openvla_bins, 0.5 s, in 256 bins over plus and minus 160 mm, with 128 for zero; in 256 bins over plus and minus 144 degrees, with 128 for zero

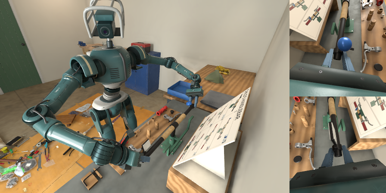R -3 265 567, 63 40 66, 74 -5 -68, 28. L 336 62 923, -24 93 -29, -70 5 71, 28. Base. Camera 656, 0 -87 -49

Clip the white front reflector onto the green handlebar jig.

147 118 146 134 124 135 42 110 139 108 134 124 135 42 128 128 128
